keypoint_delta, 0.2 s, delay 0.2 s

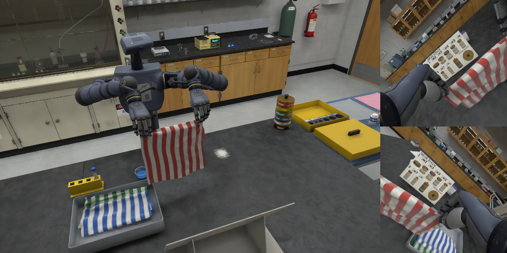R -206 551 856, 8 98 -17, 43 -19 -88, 0, tips 15 36 125, 22 51 126, 4 51 126, -13 48 122, -28 49 109. L 5 552 947, 4 98 -17, -23 18 96, 0, tips 13 -38 125, 17 -51 126, 3 -53 125, -13 -47 121, -28 -49 110. Base. Camera 899, -3 52 85, 100 5 0

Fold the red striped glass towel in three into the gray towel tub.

R437490476499499497497499497t503524491i498486494m500493496r500500500l500501500 L441491470499499495496499495t504474490i502515494m501506497r500500500l500499500 B500500500
